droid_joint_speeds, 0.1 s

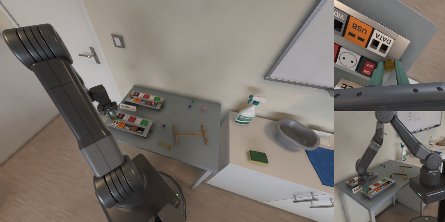R joints 9 50 92 0 37 19, 524 -138 56, 0 0 -100, 47 88 0, 23. Torso joints 480. Base. Head -43 50. Camera -111 -53 737, 47 -44 -76, -69 -73 0

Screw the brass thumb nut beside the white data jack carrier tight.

[-0.01, 0.00, -0.01, 0.00, 0.01, -0.68, 0.86, 0.000, 0.000, 0.000, 0.00, 0.00, 0.00]
